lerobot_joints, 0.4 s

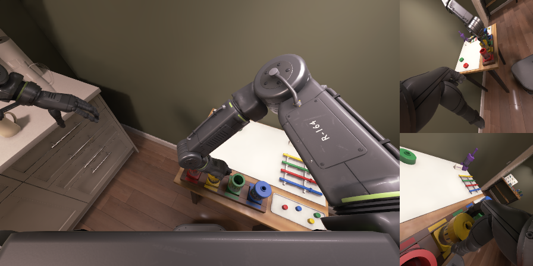R joints 94 -4 -135 104 94 -80 -166, 345 -60 970, -1 1 -100, -1 -100 -1, 67, tips 13 0 104, 20 79 105, 5 79 105, -8 34 55, -18 33 50. L joints -47 98 40 96 130 -68 -73, 437 391 1168, 0 1 -100, -26 97 1, 81, tips 13 10 103, 18 -89 104, 3 -90 105, -11 -90 102, -24 -88 86. Torso joints 896. Base. Head 0 55. Camera 125 3 1555, 57 0 -82, 0 -100 0
{"right_j1.pos": 93.8, "right_j2.pos": -3.8, "right_j3.pos": -134.7, "right_j4.pos": 104.1, "right_j5.pos": 93.8, "right_j6.pos": -80.4, "right_j7.pos": -165.9, "right_grip.pos": 83, "right_thumb_x.pos": 12.8, "right_thumb_y.pos": -0.3, "right_thumb_z.pos": 104.2, "right_index_x.pos": 19.8, "right_index_y.pos": 78.8, "right_index_z.pos": 105.2, "right_middle_x.pos": 4.9, "right_middle_y.pos": 79.3, "right_middle_z.pos": 105.4, "right_ring_x.pos": -8.5, "right_ring_y.pos": 33.6, "right_ring_z.pos": 55.1, "right_little_x.pos": -18.1, "right_little_y.pos": 33.2, "right_little_z.pos": 49.5, "left_j1.pos": -47.1, "left_j2.pos": 98.3, "left_j3.pos": 40.5, "left_j4.pos": 95.6, "left_j5.pos": 129.8, "left_j6.pos": -68.3, "left_j7.pos": -73.0, "left_grip.pos": 100, "left_thumb_x.pos": 12.7, "left_thumb_y.pos": 10.4, "left_thumb_z.pos": 103.3, "left_index_x.pos": 17.7, "left_index_y.pos": -89.1, "left_index_z.pos": 104.2, "left_middle_x.pos": 3.4, "left_middle_y.pos": -89.6, "left_middle_z.pos": 105.2, "left_ring_x.pos": -10.5, "left_ring_y.pos": -90.1, "left_ring_z.pos": 102.1, "left_little_x.pos": -23.7, "left_little_y.pos": -87.9, "left_little_z.pos": 85.7, "t1.pos": 895.7, "forward.pos": 0.0, "left.pos": 0.0, "turn_left.pos": 0.0, "pan.pos": 0.0, "tilt.pos": 55.0}

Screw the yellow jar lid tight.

{"right_j1.pos": 93.7, "right_j2.pos": -4.0, "right_j3.pos": -134.8, "right_j4.pos": 104.1, "right_j5.pos": 93.5, "right_j6.pos": -80.5, "right_j7.pos": -165.8, "right_grip.pos": 73, "right_thumb_x.pos": 12.8, "right_thumb_y.pos": 6.7, "right_thumb_z.pos": 104.2, "right_index_x.pos": 19.8, "right_index_y.pos": 72.8, "right_index_z.pos": 105.2, "right_middle_x.pos": 4.9, "right_middle_y.pos": 73.8, "right_middle_z.pos": 105.4, "right_ring_x.pos": -8.5, "right_ring_y.pos": 33.6, "right_ring_z.pos": 55.2, "right_little_x.pos": -17.5, "right_little_y.pos": 33.3, "right_little_z.pos": 49.1, "left_j1.pos": -47.1, "left_j2.pos": 98.3, "left_j3.pos": 40.5, "left_j4.pos": 95.6, "left_j5.pos": 129.8, "left_j6.pos": -68.3, "left_j7.pos": -73.0, "left_grip.pos": 100, "left_thumb_x.pos": 12.7, "left_thumb_y.pos": 10.4, "left_thumb_z.pos": 103.3, "left_index_x.pos": 17.7, "left_index_y.pos": -89.1, "left_index_z.pos": 104.2, "left_middle_x.pos": 3.4, "left_middle_y.pos": -89.6, "left_middle_z.pos": 105.2, "left_ring_x.pos": -10.5, "left_ring_y.pos": -90.1, "left_ring_z.pos": 102.1, "left_little_x.pos": -23.7, "left_little_y.pos": -87.9, "left_little_z.pos": 85.7, "t1.pos": 895.7, "forward.pos": 0.0, "left.pos": 0.0, "turn_left.pos": 0.0, "pan.pos": 0.0, "tilt.pos": 55.0}
